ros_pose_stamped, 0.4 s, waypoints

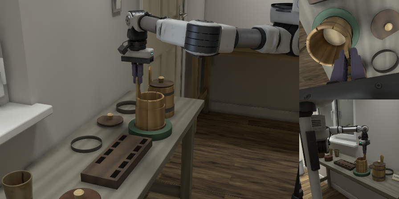R 746 67 204, 0 -1 -100, 100 -1 0, 8. Base. Camera 229 1261 613, 34 -87 -35, -93 -37 0
pose: {position: {x: 0.7465, y: 0.0667, z: 0.2041}, orientation: {x: 0.710, y: 0.704, z: -0.003, w: 0.001}}
gripper: {position: 0.0076}
base: {forward: 0.0000, left: 0.0000, turn_left: 0.000}

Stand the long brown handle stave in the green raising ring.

pose: {position: {x: 0.7468, y: 0.0659, z: 0.2038}, orientation: {x: 0.709, y: 0.706, z: -0.003, w: 0.001}}
gripper: {position: 0.0256}
base: {forward: -0.0002, left: 0.0000, turn_left: 0.000}
